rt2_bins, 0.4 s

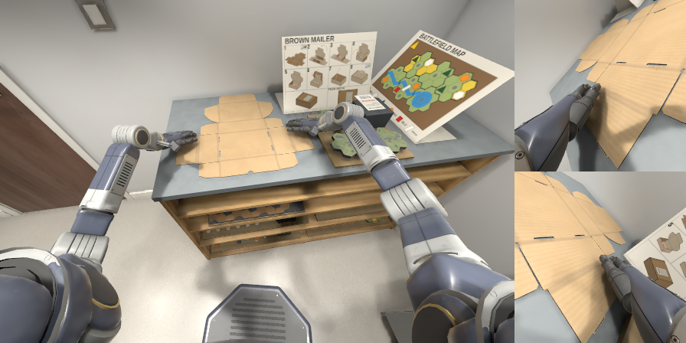R 708 -155 827, 6 4 -100, 79 61 7, 31, tips 56 104 74, 27 145 95, 4 156 99, -18 145 97, -39 121 88. L 597 330 828, 7 -1 -100, -97 21 -7, 31, tips 55 -104 74, 27 -144 94, 5 -156 99, -18 -145 97, -40 -123 85. Base. Head 3 51. Camera 108 5 1366, 62 4 -78, 6 -100 0

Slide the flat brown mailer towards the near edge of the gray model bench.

0 116 127 137 123 135 128 179 128 128 128 128 129 128 128 127 130 128 128 128 128 128 128 117 124 137 130 138 128 180 128 128 128 128 128 130 128 130 131 128 128 128 128 128 128 128 128 128 128 128
